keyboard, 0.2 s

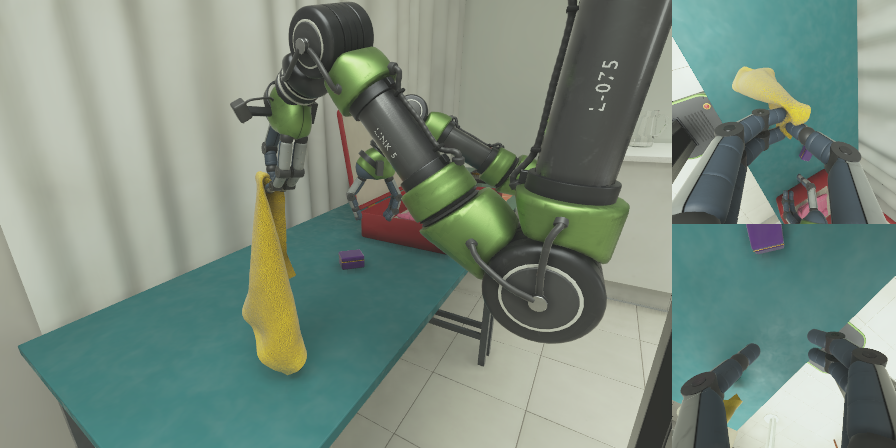R 78 255 800, -5 100 4, 99 5 11, 52, tips 0 -35 146, 12 34 147, -12 34 147. L -101 118 557, -29 93 22, -49 -34 80, 0, tips 0 10 145, 12 -6 146, -12 -4 145. Base. Camera 473, -1 33 94, 100 4 0

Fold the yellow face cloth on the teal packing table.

R> a1 r4 w1 i2 q4 j2 L> a5 r1 w14 k1 e3
